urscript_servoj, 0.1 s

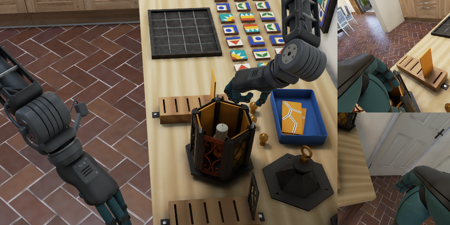R joints -45 14 0 119 13 -35 -4, 265 -260 1005, 1 0 -100, 99 17 1, 96, tips 15 -12 123, 21 106 124, 4 106 125, -13 107 122. L joints 11 38 -54 97 65 -94 -104, 229 200 999, -10 19 -98, 87 48 1, 38, tips 15 -20 124, 24 -73 126, 7 -74 125, -10 -40 66. Torso joints 701. Base. Camera 733 -498 1752, -55 47 -69, 65 76 0
servoj([-0.7916, 0.2529, -0.0023, 2.0742, 0.2316, -0.6171, -0.0740]) # right
rq_move(0) # right
set_thumb([0.015, -0.012, 0.123]) # right
set_index([0.021, 0.106, 0.124]) # right
set_middle([0.004, 0.106, 0.125]) # right
set_ring([-0.013, 0.107, 0.122]) # right
servoj([0.1904, 0.6674, -0.9342, 1.6842, 1.1342, -1.6467, -1.8110]) # left
rq_move(153) # left
set_thumb([0.015, -0.020, 0.124]) # left
set_index([0.024, -0.073, 0.126]) # left
set_middle([0.007, -0.074, 0.125]) # left
set_ring([-0.010, -0.040, 0.066]) # left
set_torso([0.701])
set_base([0.000, 0.000, 0.0000])

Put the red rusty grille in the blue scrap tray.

servoj([-0.7917, 0.2538, -0.0021, 2.0742, 0.2330, -0.6170, -0.0739]) # right
servoj([0.2392, 0.6268, -1.0030, 1.6775, 1.0918, -1.6998, -1.8961]) # left
rq_move(154) # left
set_ring([-0.010, -0.040, 0.067]) # left
